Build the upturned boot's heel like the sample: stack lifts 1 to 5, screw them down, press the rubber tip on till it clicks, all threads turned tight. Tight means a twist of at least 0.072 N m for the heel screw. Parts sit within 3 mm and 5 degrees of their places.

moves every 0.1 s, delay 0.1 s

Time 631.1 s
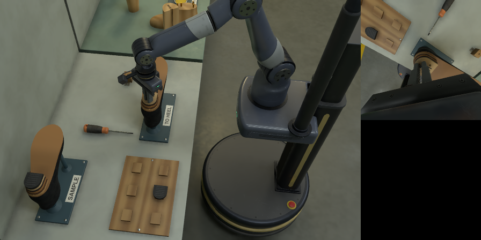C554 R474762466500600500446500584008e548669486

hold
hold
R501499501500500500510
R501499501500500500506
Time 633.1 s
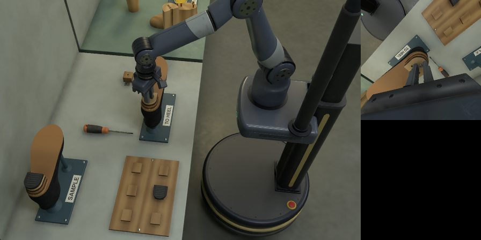C554 R474762466500600500466500406014e548669486

R501500500500444501500
R501499501501445501500
R501499501501446500500
R501499501500445500500
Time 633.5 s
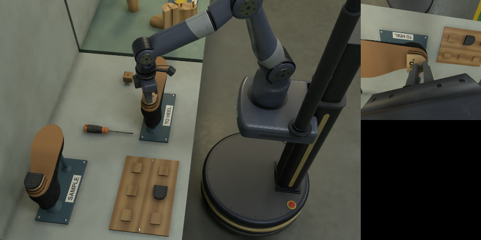C554 R474762466499600500547500412014e548669486

R501500501500445500500
R501499501500445501500
R501499500500444501500
R501499501500445500500
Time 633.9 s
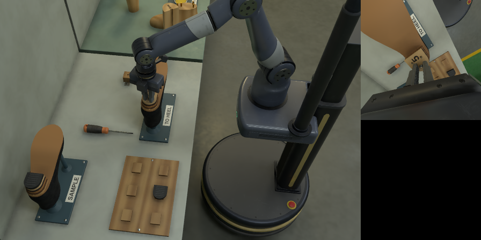C554 R474762466500600500597500477014e549669486

R501500501500445500500
R500500501500446501500
R501499501500446501500
R501499501500444501500
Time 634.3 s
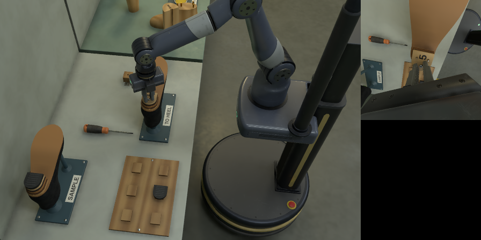C554 R474762466500600500583500556014e548669486

R501499500500445501500
R501499500500445500500
R501499501501449500500
R500500501500468501500
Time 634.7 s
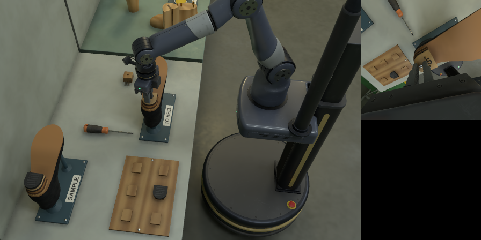C554 R474762466500600500514500599014e548669486

hold
R501499501500498500500
hold
hold
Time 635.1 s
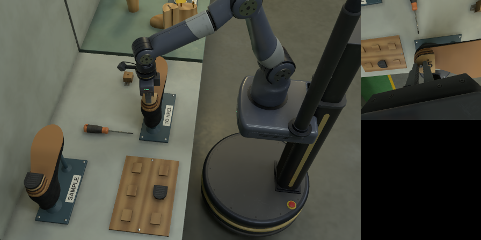C554 R474762466500600500495500600014e548669486

R501499501500501500486
hold
hold
hold
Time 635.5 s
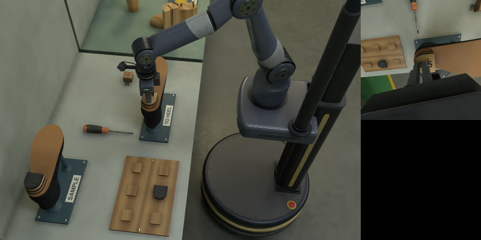C554 R474762466500600500495500600008e548669486

R501499501500504500500
R501499501500523500500
R501499501500544500500
R501499501500553500500
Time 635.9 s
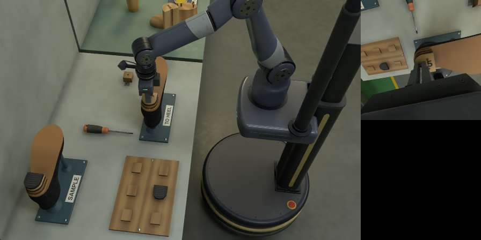C554 R474762466500600500520500598008e548669486

R501499501499555500500
R501499501499554500500
R501499501500554500500
R501499501500555499500
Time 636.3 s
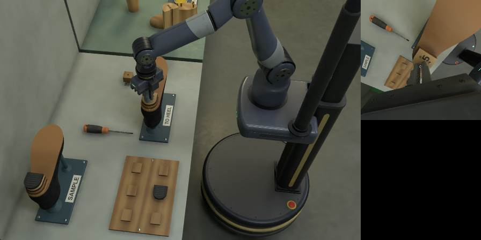C554 R474762466499600500585501552008e549669486

R501499501500556499500
R501499501500555499500
R500499501500554500500
R500499501499555500500
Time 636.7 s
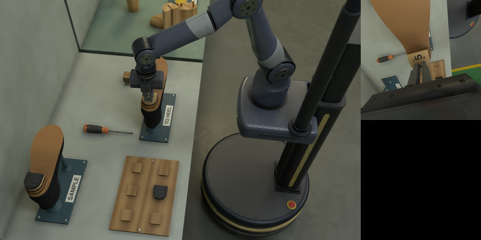C554 R474762466500600500596500471008e548669486

R500499501499555500500
R500499501500556500500
R500499501500555500500
R500499501500554500500
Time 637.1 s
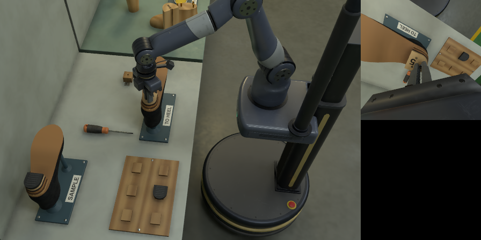C554 R474762466500600500542500409008e549669486

R500499501499555500500
R500499501499555500500
R500499501500555500500
R500499501500555500500
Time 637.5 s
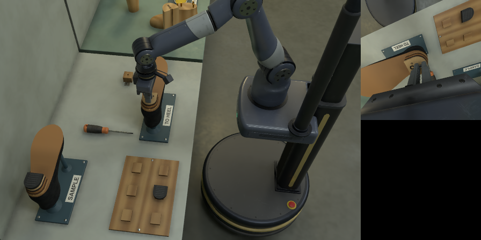C554 R474762466500600500462500408008e548669486

R500499501500555500500
R500499501500556500500
R500499501500555500500
R500499501499554500500
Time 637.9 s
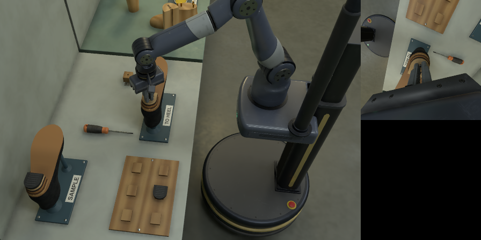C554 R474762466500600500406500467008e548669486

R500499501499556500500
R500499501500556500500
R500499501500554500500
R501499501500555500500
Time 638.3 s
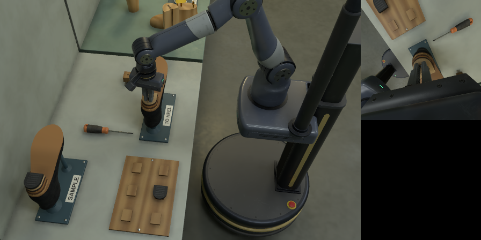C554 R474762466500600500412500548008e548669486

R501499501500552500500
R501499501500531500500
R501499501500511500500
hold
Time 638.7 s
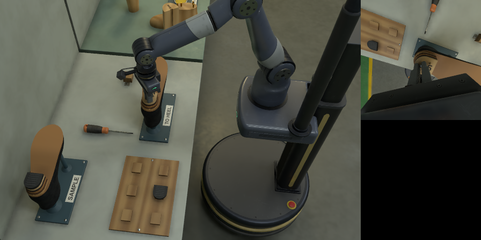C554 R474762466500600500455500589008e549669486

hold
R501499501500499500510
R501499501500500500506
hold
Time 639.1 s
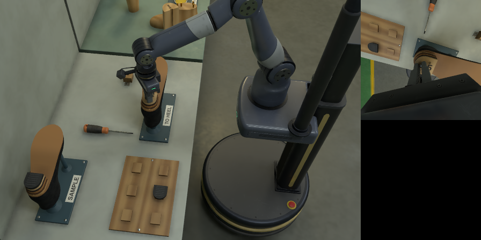C554 R474762466500600500455500589013e549669486

hold
R500499501499496500500
R500500501500476500500
R501500501500456500500
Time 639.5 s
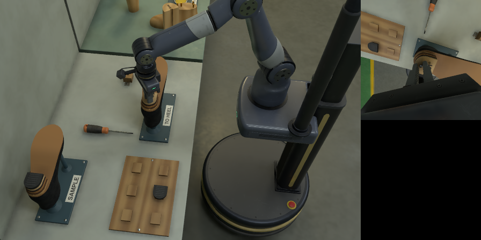C554 R474762466500600500449500586014e548669486

R501499500500447500500
R501499500500445501500
R501499500500444501500
R501499501500445500500
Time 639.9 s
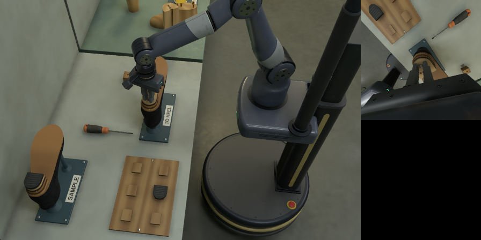C554 R474762466500600500403500523014e549669486

R501500501500445500500
R501500501500445501500
R501499501500446501500
R501499501500446500500
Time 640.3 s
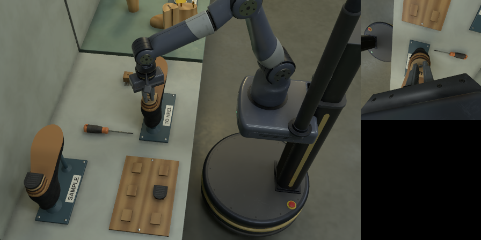C554 R474762466499600500417499444014e549669486

R501499501500444500500
R500499501500444501500
R500499501500444501500
R501500501501444500500
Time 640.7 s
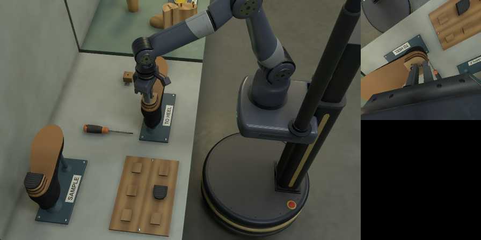C554 R474762466500600499487499401014e548669486

R501500501501446500500
R501499500500446501500
R501499500500445501500
R501499501500445500500
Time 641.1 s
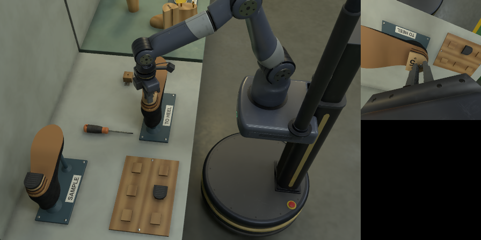C554 R474762466499600500565500424014e549669486

R501499501500446500500
R501499501500444500500
R501499501500445501500
R500500501500445501500
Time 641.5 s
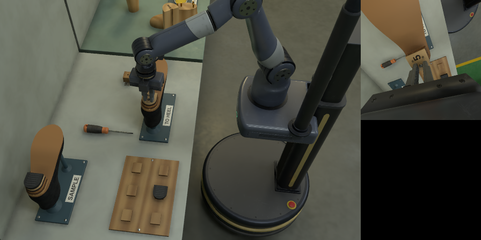C554 R474762466500600500600500498014e548669486

R501499501500445501500
R501499501500445500500
R501499501500445500500
R501500500500445501500
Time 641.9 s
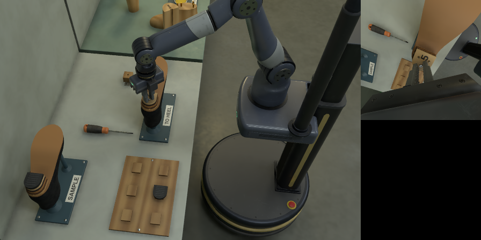C554 R474762466500600500569500573014e548669486

R501499500500445501500
R501499501500449501500
R500500501500469501500
R501499501500489500500
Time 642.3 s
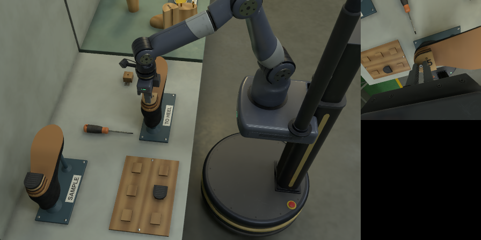C554 R474762466500600499499501600014e549669486

R501499501
hold
hold
hold
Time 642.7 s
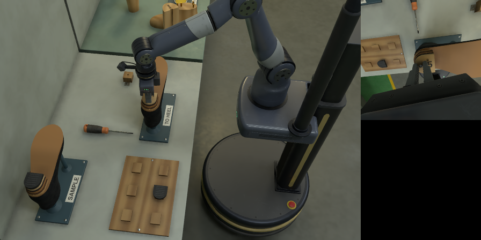C554 R474762466500600500495500600014e548669486

R501500501500500500486
hold
hold
hold
R501499501500504500500
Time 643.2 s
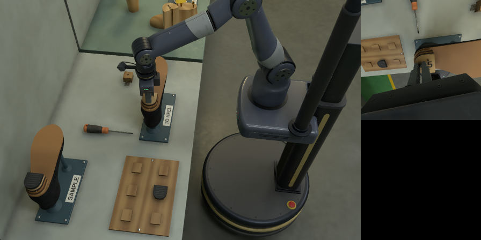C554 R474762466500600500495500600008e548669486

R501499501500524500500
R501499501500544500500
R501499501500553500500
R501499501500554500500
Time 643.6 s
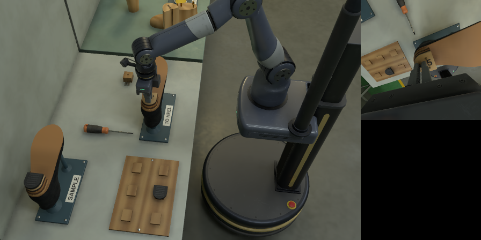C554 R474762466500600500539500592008e548669486

R501499501500556500500
R501499500500555499500
R501499500499555499500
R501499500499555500500
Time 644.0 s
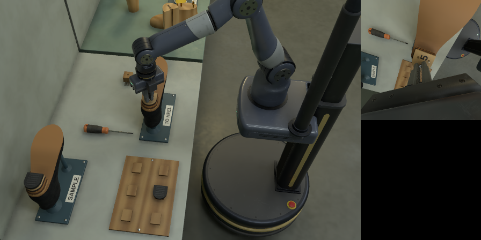C554 R474762466500600500594500533008e548669486

R501499500500556500500
R500499500500555500500
R500499500499555500500
R500499500499555500500
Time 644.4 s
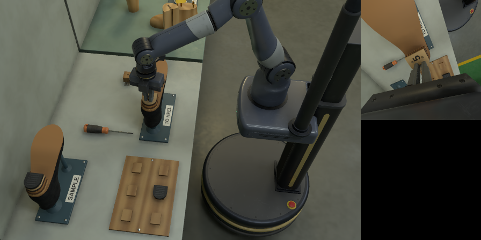C554 R474762466500600500588500452008e549669486

R500499500499556500500
R500499500499555500500
R500499501499555500500
R500499501499556500500
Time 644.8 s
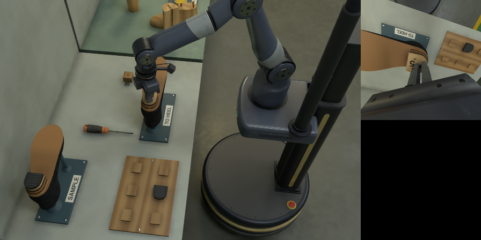C554 R474762466500600500523500403008e549669486

R500499501499555500500
R500499501499555500500
R500499501499555500500
R500499501500554500500
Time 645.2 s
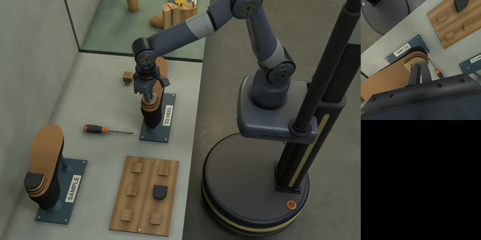C554 R474762466500600500443500418008e548669486

R500499501500555500500
R500499501499555500500
R500499501499555500500
R500499501500555500500
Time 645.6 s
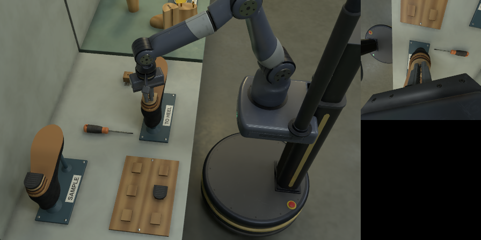C554 R474762466500600500401500487008e548669486

R500499501500555500500
R501499501500555500500
R501499501499556500500
R501499501499551500500
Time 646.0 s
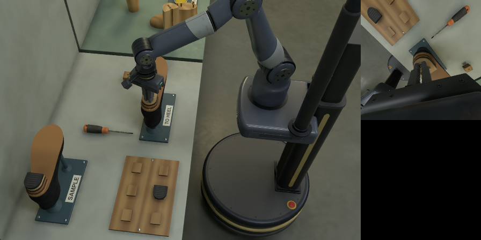C554 R474762466500600500425500566008e548669486

R501499501499531500500
R501499501500511500500
hold
hold
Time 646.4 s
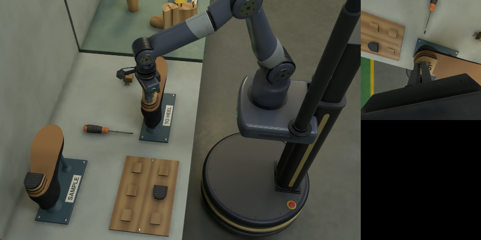C554 R474762466500600500455500589008e548669486

R501499501500500500510
R501499501500500500506
hold
hold
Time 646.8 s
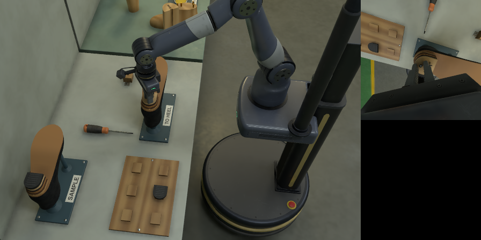C554 R474762466500600500455500589014e548669486

R501500501500496500500
R501500501500476500500
R501499501500456500500
R500499500500447501500
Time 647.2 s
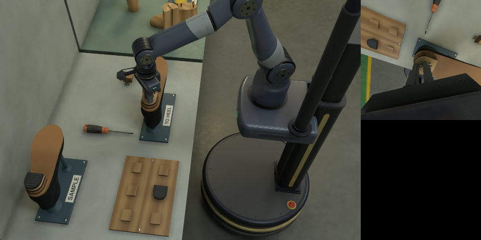C554 R474762466500600500435500576014e548669486

R500500500500445501500
R501499501500445500500
R501499501500444500500
R501500501500445500500
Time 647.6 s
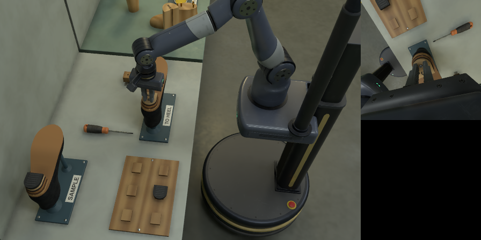C554 R474762466500600500400500503014e548669486

R501500501500445500500
R501499501500446501500
R500499501500445501500
R501499501500444500500
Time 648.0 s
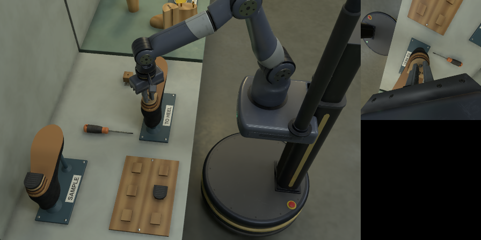C554 R474762466500600500431499428014e548669486

R501500501500444500500
R501500501500445501500
R501499501500446501500
R501499501500444501500
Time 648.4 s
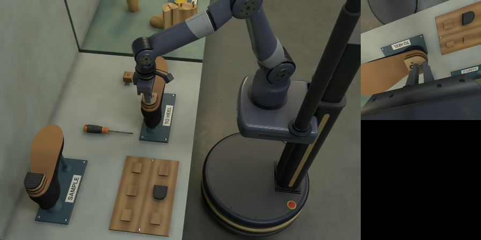C554 R474762466500600500508500400014e549669486

R501499501500445500500
R501500501501445500500
R500500500501446501500
R501499500500445501500
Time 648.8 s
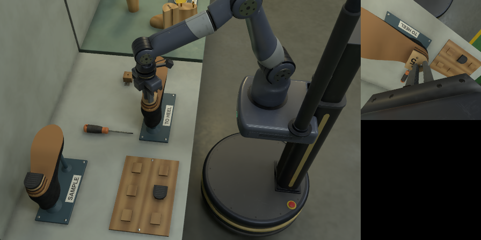C554 R474762466500600500579500439014e548669486

R501499501500445500500
R501499501500446500500
R500499501500445501500
R501499501500445501500
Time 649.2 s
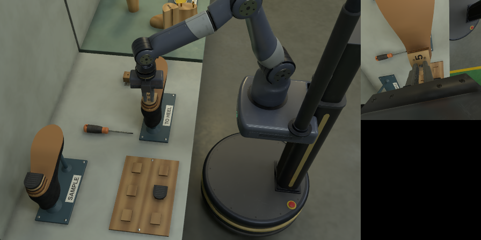C554 R474762466500600500598500518014e548669486

R501499501500445500500
R501500501500446500500
R500500501500445501500
R501499500500445501500
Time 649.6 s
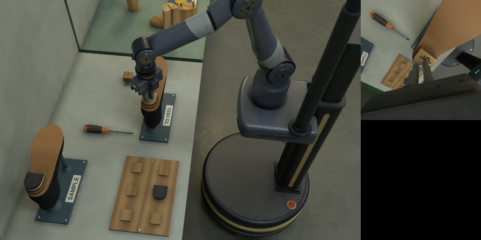C554 R474762466500600500552500585014e548669486

R501500500500449501500
R501503501500468500500
R501507501
hold
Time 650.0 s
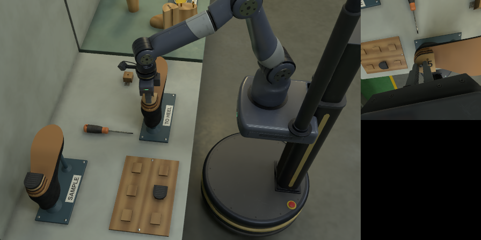C554 R474762466500600500495500600014e548669486

R500507502500500500500
hold
hold
R500507501500500500487
hold
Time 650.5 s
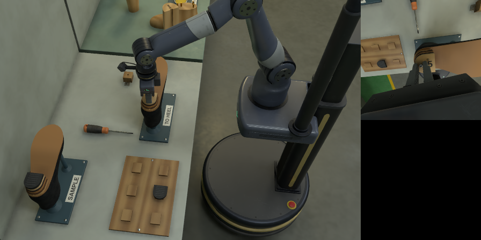C554 R474762466500600500495499600011e548669485

hold
R500507501499501500500
R500507501499513500500
R500507501499535500500
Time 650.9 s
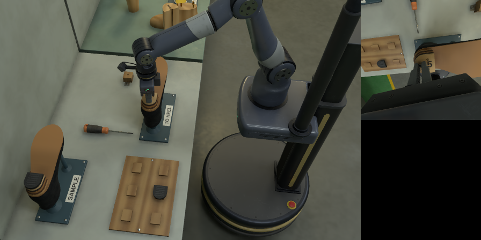C554 R474762466500600500502500600008e548669486

R500507501499551500500
R500507501499556500500
R500507501499556500500
R500507501499556500500
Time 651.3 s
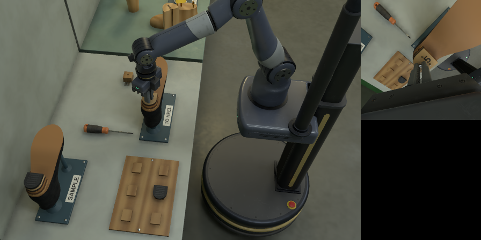C554 R474762466500600500572500570008e548669485

R500507501499557500500
R500507501499557500500
R500507501499557500500
R500507501499558500500
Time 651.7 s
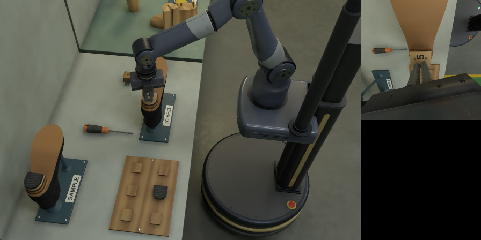C554 R474762466500600500600500493008e548669485

R500507501499557500500
R501507501499556500500
R500507501499556500500
R500507501499557500500
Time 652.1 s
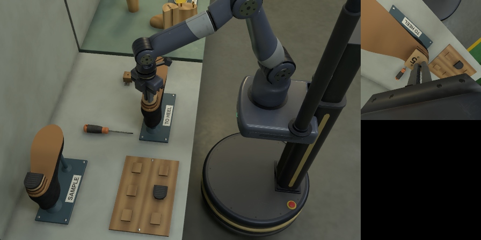C554 R474762466499600500562500421008e548669486

R500507501499557499500
R501507501499557499500
R501507501499557499500
R501507501499558499500
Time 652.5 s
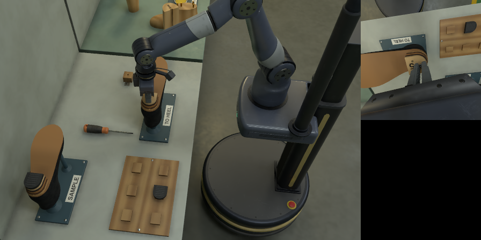C554 R474762466499600500483500402008e548669486

R502507501499557499500
R502507500499557499500
R502507500499557499500
R502507499499556500500
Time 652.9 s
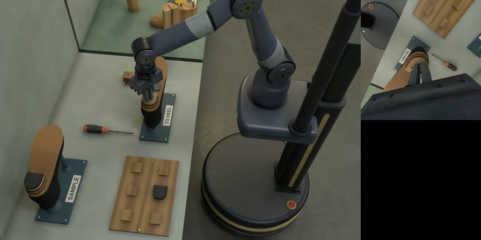C554 R474762467500600500415500447008e548669486

R502504499499545500500
R502499499499523500500
R501496499499520500500
R501495499499536500500
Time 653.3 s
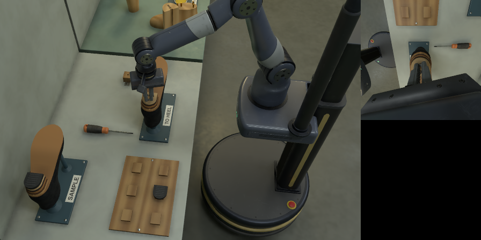C554 R474762467500600500400500491008e549669486

R501495499499551500500
R500495499499556500500
R500496499500556500500
R500496500500555500500
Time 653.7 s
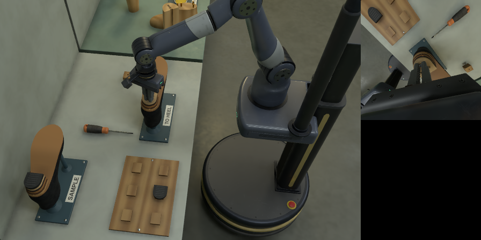C554 R474762466500600500424500565008e548669486

R500496501500544501500
R500497501500522501500
hold
R501497501
